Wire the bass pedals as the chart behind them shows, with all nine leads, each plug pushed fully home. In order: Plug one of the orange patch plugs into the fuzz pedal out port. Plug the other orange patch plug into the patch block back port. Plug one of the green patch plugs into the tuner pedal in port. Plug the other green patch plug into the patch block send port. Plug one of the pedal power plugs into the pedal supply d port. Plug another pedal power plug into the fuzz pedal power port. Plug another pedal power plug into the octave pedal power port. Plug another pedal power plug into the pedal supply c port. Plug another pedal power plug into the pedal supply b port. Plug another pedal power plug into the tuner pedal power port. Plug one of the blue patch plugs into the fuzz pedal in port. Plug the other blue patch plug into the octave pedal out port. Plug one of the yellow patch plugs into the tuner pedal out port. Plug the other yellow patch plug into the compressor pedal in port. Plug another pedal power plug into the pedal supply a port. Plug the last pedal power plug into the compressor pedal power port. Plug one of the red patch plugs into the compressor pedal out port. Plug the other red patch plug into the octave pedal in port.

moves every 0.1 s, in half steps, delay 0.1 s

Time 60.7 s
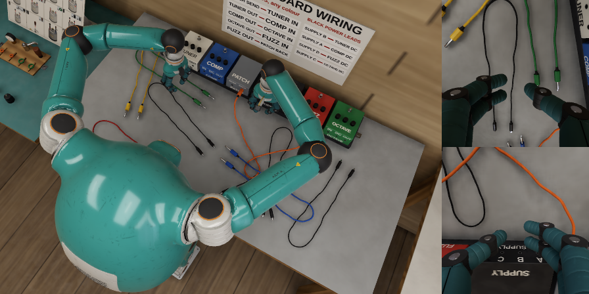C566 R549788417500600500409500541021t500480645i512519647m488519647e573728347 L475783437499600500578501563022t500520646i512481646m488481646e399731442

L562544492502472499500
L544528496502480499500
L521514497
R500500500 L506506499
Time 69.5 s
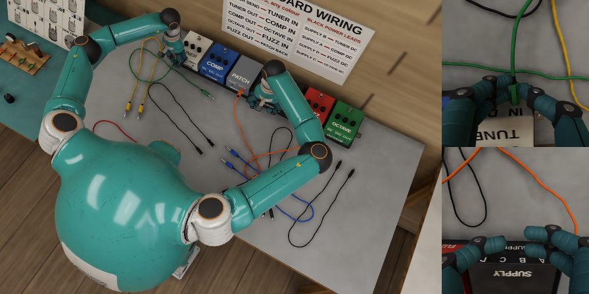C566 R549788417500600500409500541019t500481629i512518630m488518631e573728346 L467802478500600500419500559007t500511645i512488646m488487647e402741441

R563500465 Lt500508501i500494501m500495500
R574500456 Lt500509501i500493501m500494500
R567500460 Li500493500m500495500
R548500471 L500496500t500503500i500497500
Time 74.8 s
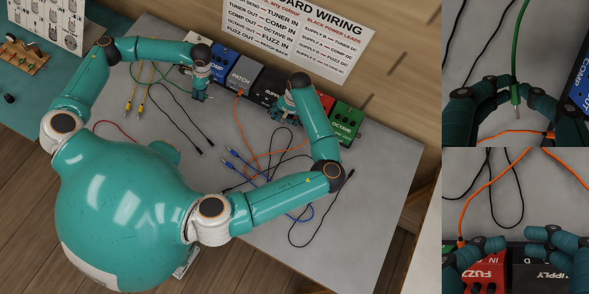C566 R567788407500600500409500541019t500481629i512518630m488518631e580727333 L495794432501600500529500596007t500512645i512488646m488488647e420739439

L511502402500402500500
L523500434498398501500
L537500477500394500500
L549500530500408500500
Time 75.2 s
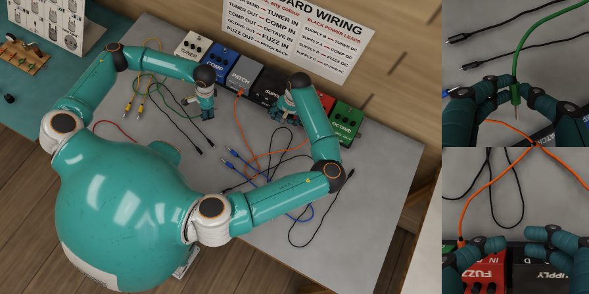C566 R568788407500600500409500541019t500481629i512518630m488518631e580727333 L499794415500600500458500591006t500512645i512489646m488488646e426743437

L555502573499428498500
R500500500 L553508590499446498500t500484492i500513494m500514494
L549518587499460498500t500482491i500514494m500515494
L537526566502478499500
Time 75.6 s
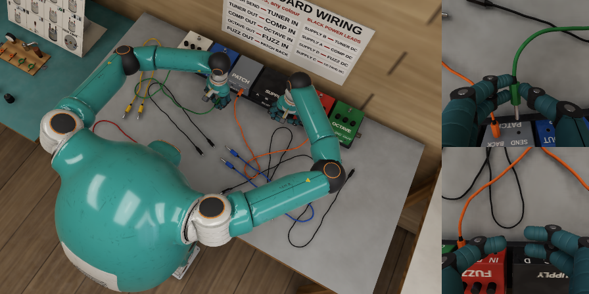C566 R568788407500600500409500541019t500481629i512518630m488518631e580727333 L510796430500600499419500559006t500512645i512489646m488488646e434743434

L525528544502492499500
L513518523m500515493
L505508509t500486493i500511495m500512495
Lt500487495i500510496m500511496
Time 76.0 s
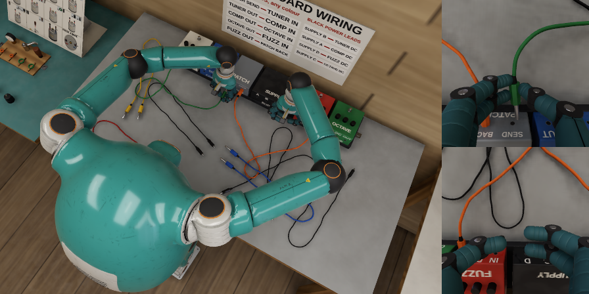C566 R568788407500600500409500541019t500481629i512518630m488518631e580727332 L515800438500600499415500553006t500512645i512489646m488488646e440743431

hold
hold
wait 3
L501500502
L509506508500508500500
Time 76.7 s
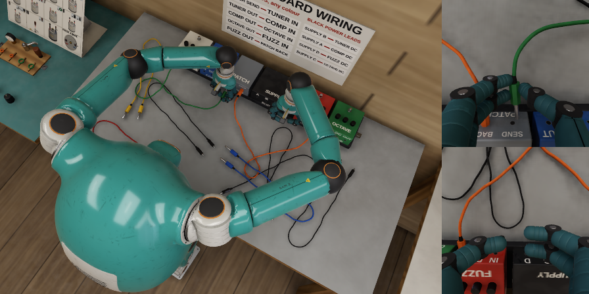C566 R568788407500600500409500541019t500481629i512518630m488518631e580727332 L515800438500600500415500553007t500512645i512489646m488488647e440743431

L516512516500514500500
L515510519500510500500
L513504518
L507500512
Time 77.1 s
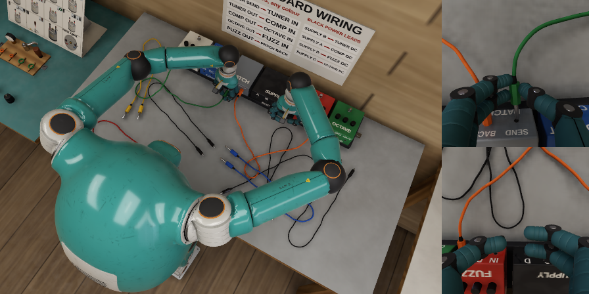C566 R568788407500600500409500541019t500481629i512518630m488518631e580727332 L517802441500600499419500559007t500512645i512489646m488488647e443743429

hold
L500500500502500499500
Lt500484493i500512495m500513495
Lt500486494i500511496m500512495
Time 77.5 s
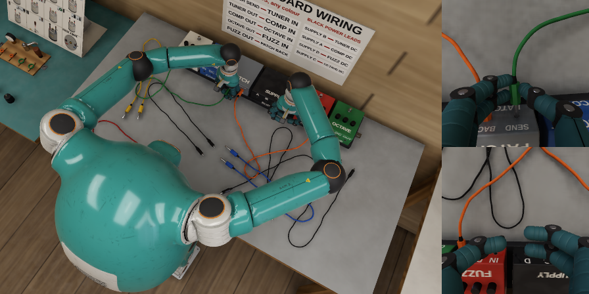C566 R568788407500600500409500541019t500481629i512518630m488518631e580727332 L518802442500600500419500559007t500512645i512489646m488488647e444743429

hold
L502500503
L507500512
L511498519t500485493i500512495m500513495
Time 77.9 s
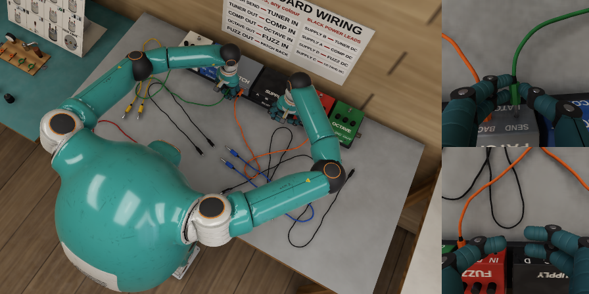C566 R568788407500600500409500541019t500481629i512518630m488518631e580727332 L518802442500600500419500559007t500512645i512488647m488488647e444743429

L513498523t500484492i500513494m500514494
L514500524t500482491i500515493m500516493
L511500524t500481490m500517493
L511500524
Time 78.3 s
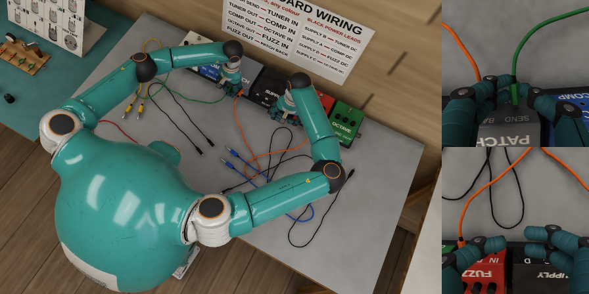C566 R567788406500600500409500541019t500481629i512518630m488518631e580727332 L520802445500600499419500559006t500512645i512488646m488488647e448741426

L509500520
L506500515
hold
L502500508
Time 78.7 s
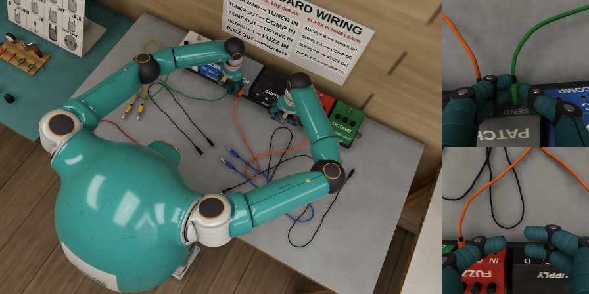C566 R567788406500600500409500541019t500481629i512518630m488518631e580727333 L521802448500600499419500559006t500512645i512488646m488488647e451740425

L499500503
L498500501
L498500501
hold
